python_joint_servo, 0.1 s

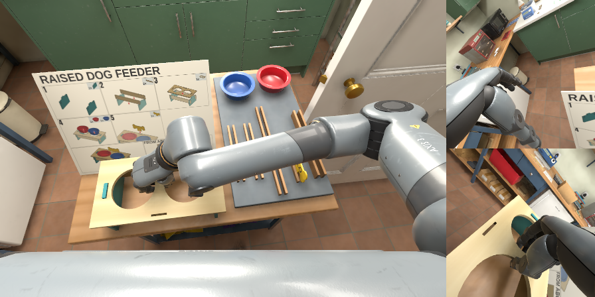R joints 59 29 -85 122 48 -52 6, 317 163 95, 12 2 -99, -19 98 -1, 16, tips 18 29 123, 25 62 124, 6 61 124, -13 37 59. L joints 33 134 -42 128 81 -53 79, 468 501 333, 0 0 -100, -71 -70 0, 96, tips 17 13 122, 29 -106 123, 6 -107 125, -18 -107 121. Torso joints 746. Base. Head 0 60. Camera 117 0 624, 50 0 -86, 0 -100 0
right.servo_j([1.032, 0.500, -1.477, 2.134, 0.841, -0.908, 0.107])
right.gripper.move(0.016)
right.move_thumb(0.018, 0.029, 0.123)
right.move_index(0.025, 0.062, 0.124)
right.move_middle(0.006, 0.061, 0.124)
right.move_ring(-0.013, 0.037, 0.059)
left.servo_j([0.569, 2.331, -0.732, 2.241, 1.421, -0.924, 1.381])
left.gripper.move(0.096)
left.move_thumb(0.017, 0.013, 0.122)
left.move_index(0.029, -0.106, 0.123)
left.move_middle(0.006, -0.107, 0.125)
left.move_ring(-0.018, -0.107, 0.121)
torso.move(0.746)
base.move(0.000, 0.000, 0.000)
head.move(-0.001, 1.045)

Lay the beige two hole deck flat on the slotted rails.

right.servo_j([1.031, 0.498, -1.478, 2.131, 0.840, -0.907, 0.106])
right.gripper.move(0.001)
right.move_thumb(0.020, 0.042, 0.119)
right.move_index(0.024, 0.056, 0.122)
right.move_middle(0.006, 0.055, 0.121)
left.servo_j([0.569, 2.330, -0.732, 2.241, 1.421, -0.925, 1.381])
